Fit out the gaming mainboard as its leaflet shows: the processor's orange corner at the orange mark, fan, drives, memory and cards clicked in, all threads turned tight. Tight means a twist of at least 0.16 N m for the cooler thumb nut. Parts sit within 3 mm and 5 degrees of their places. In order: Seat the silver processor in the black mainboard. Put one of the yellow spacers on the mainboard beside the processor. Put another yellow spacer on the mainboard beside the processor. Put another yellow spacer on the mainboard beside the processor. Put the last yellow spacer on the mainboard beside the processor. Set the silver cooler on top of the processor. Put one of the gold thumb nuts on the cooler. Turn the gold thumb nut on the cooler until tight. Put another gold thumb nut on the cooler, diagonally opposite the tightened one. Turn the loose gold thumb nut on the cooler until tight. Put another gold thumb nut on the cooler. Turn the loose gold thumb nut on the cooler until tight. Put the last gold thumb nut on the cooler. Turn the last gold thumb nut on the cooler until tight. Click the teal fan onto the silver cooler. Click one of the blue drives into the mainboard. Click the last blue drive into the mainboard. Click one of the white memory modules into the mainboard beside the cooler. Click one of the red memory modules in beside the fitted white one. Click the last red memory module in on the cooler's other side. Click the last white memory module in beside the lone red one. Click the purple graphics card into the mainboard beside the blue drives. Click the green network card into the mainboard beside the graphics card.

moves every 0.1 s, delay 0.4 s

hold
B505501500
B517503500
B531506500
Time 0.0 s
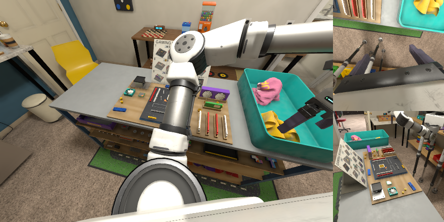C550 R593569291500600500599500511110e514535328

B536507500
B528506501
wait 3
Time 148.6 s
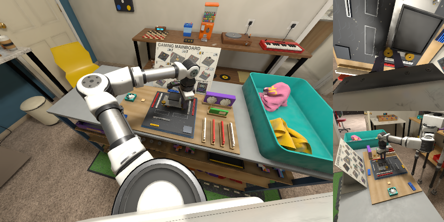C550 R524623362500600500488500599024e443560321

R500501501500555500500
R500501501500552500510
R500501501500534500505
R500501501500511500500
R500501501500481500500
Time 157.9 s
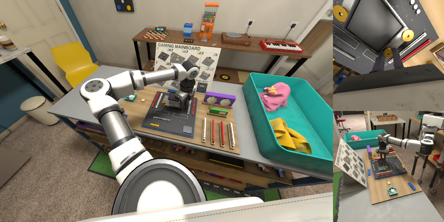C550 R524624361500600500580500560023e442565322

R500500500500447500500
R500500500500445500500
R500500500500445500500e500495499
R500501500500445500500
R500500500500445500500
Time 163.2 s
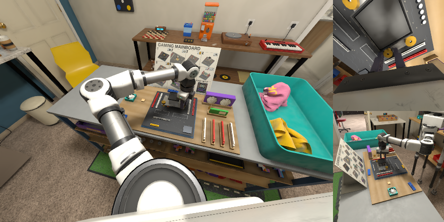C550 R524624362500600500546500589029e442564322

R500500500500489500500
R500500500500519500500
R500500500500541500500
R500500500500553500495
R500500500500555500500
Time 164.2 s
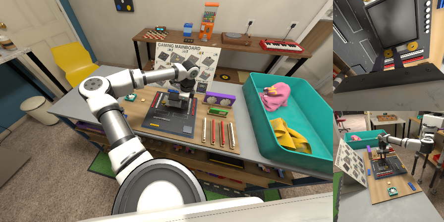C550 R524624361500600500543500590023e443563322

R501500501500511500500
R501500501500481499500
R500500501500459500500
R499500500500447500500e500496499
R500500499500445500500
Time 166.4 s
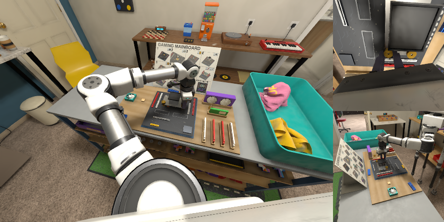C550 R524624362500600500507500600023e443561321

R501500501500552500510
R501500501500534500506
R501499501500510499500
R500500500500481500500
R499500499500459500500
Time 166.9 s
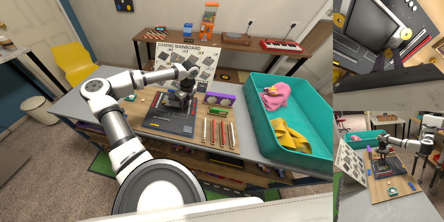C550 R523624362500600500586501552023e442564322

R500500499500447500500e499497499
R500500500500445500500
R500500500500445500500
R500500500500445500500
R500500500500445500500
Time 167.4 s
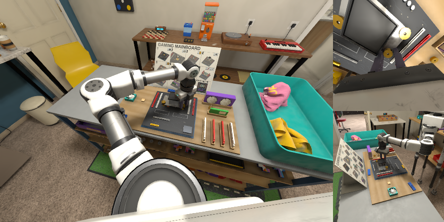C550 R524624362500600500576500565029e442564322

R500500500500448500490
R500500500500466500500
R500500500500490500500
R500500500500519500500
R500500500500541500500
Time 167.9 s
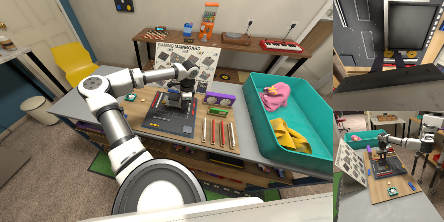C550 R524624362500600500491500600029e443562322

R500500500500553500500
R500500500500555500494
R500500500500555500500
R500500501500555500500
R500500501500555500500
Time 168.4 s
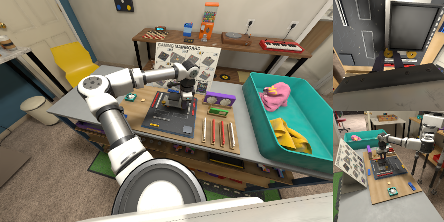C550 R524624362500600500498500600023e443561321

R500500501500552500510
R500500501500534500505
R501500501500510500500
R501500501501481500500
R500500500500459500500
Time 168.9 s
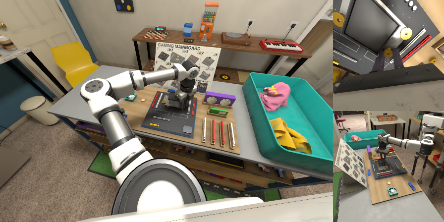C550 R524624361500600500586500552023e442565322

R499500500500447500500e499498499
R500500500500445500500
R500500500500445500500
R500500500500445500500
R500500500500445500500
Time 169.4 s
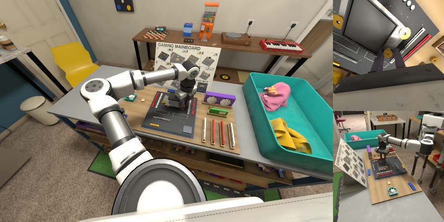C550 R524624362500600500582500557028e442565322

R500500500500448500490
R500500500500466500500
R500500500500489500500
R500500500500519500500
R500500500500541500500
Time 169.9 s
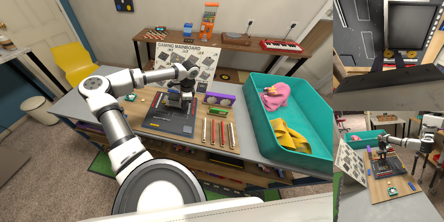C550 R524624362500600500500500600028e443562322

R500500500500553500500
R500500500500555500500
R500500500500555500494
R500500501500555500500
R500499501500555500500
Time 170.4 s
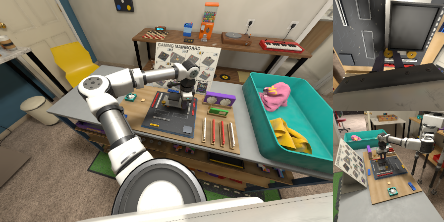C550 R524624362500600500507500600024e443562322

R500499501500552500510
R500499501500534500505
R500499501500511500500
R500500500500481500500
R500501500500459500500
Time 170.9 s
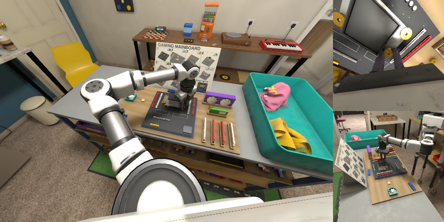C550 R524624361500600500580500560024e442565322

R500500500500447500500
R500500500500445500500e499497499
R500500500500445500500
R500500500500445500500
R500500500500445500500
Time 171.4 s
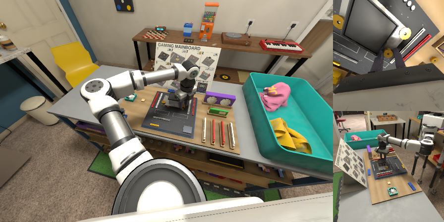C550 R524624362500600500576500565029e442565322

R500500500500448500490
R500500500500466500500
hold
R500500500500498500500
hold
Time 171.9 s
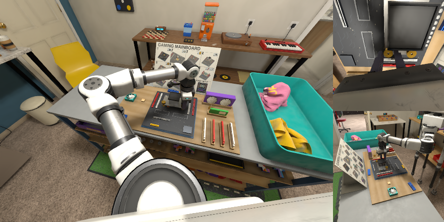C550 R524624362500600500491500600029e443562322

hold
R500500500500500500493
R500500500500500500504
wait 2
R500500500500521500500
R500500500500543500500
R500500500500555500500
R500500500500555500500
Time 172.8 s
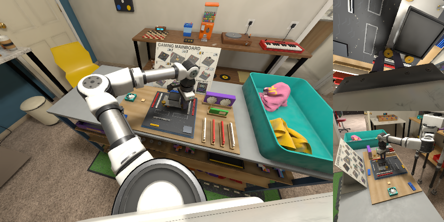C550 R524624362500600500471500596024e443561321

R500500500500555500500
R500500501500555500500
R500500501500555499500
R500500501500552499510
R500500501500534500505
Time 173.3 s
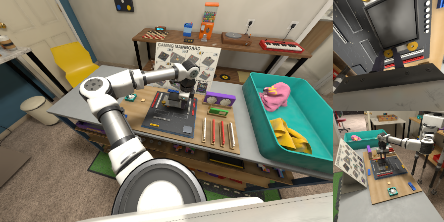C550 R524624361500600500535500594024e443563322

R501500501501510500500
R501500501501481500500
R500500500500459500500
R500500500500447500500
R500500500500445500500
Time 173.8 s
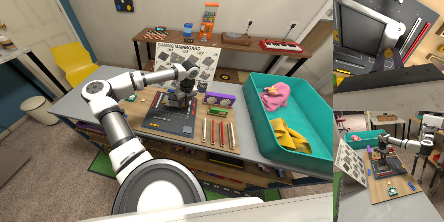C550 R523624361500600499594500534024e442566322

R500500500500445500500e500495499
R500500500500445500500
R500500500500445500500
R500500500500448500489
R500500500500466500500
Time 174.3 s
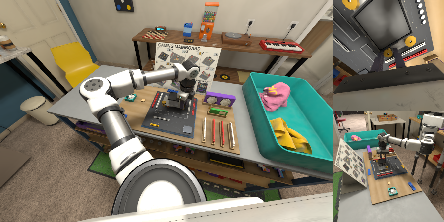C550 R524624362500600500547500588029e442564322

R500500500500489500500
R500500500500519500500
R500500500500541500500
R500500500500553500500
R500500500500555500494
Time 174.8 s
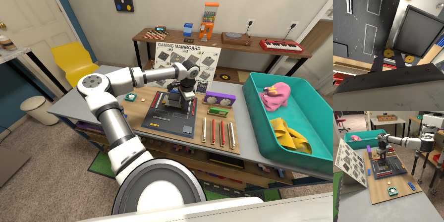C550 R524624362500600500473500596029e443560321

R500500501500555500500
R500500501500555500500
R500500501500556500500
R500500501500552500510
R500500500500493500504
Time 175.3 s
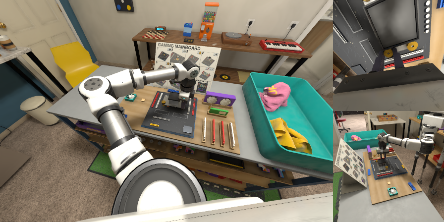C550 R524624361500600500544500590024e443563322

hold
hold
hold
hold
R500500500500501500488
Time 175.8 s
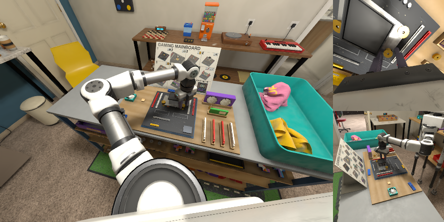C550 R524624361500600500579500562034e442565322

hold
R500500500500503500500
R500500500500505500500
R500500500500507500492
R500500500500507500500
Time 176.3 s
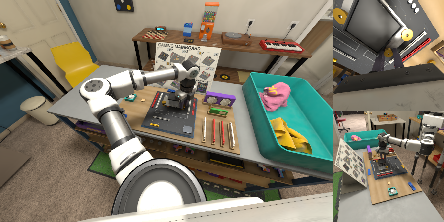C550 R523624361500600500576500564024e442564322

R500500500500505500500
hold
hold
hold
R500500500500501500500
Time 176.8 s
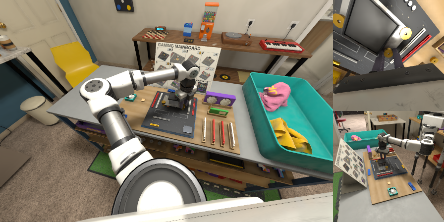C550 R523624361500600500582500558024e442565322

R500500500500503500500
R500500500500506500500
R500500500500507500500
R500500500500507500500
R500500500500505500500
hold
R500500500500500500504
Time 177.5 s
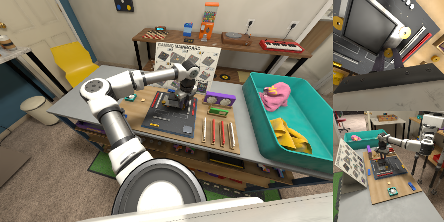C550 R523624361500600500584500554023e442565322

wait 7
R500500500500501500500
R500500500500503500500
R500500500500505500500
R500500500500507500500
R500500500500507500500
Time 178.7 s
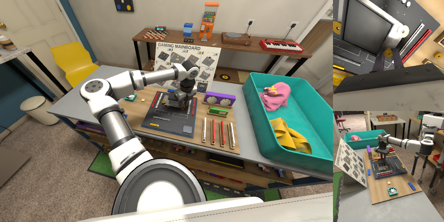C550 R523624361500600500588500548023e442565322

hold
hold
hold
hold
R500500500500501500500
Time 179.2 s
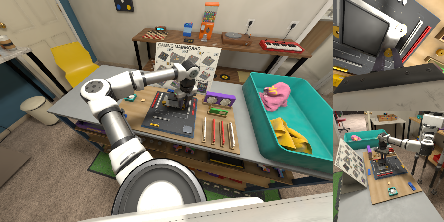C550 R523624361500600500591500540023e442565322

R500500500500504500500
R500500500500506500500
R500500500500507500500
R501500500500507500500
R501500500500505500500
R500500500500503500500
hold
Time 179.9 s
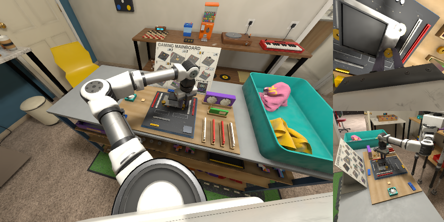C550 R523624361500600500593500536023e442565322

hold
R500500500500501500510
R501500500500501500507
hold
hold
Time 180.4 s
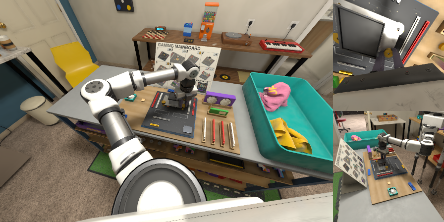C550 R523624361500600500595500530022e442566322

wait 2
R499498500
R499486500
R502473500
R513469501500501500500
R527475502500502500500
R541492504500504500500
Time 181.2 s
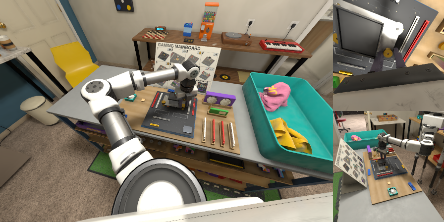C550 R524624361500600500596500529030e442565322

R551507505500504500507
R556517505500505500500
R557518505500505500500
R556518505500505500500
R553519505500504499500
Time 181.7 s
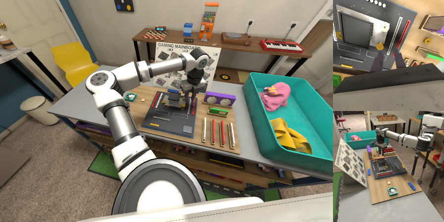C550 R533613362500600500596500527030e450560326

R542520504500503499500
R527520503500502499500
R513513501
R504506500501501500500
hold
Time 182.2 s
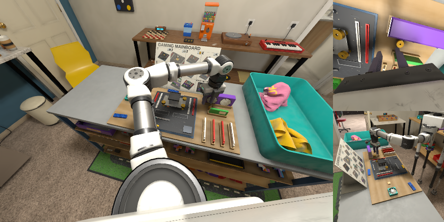C550 R561622364499600499598501519037e475564337

hold
R500506501500500499500
R500512502
R500515501
R500513501
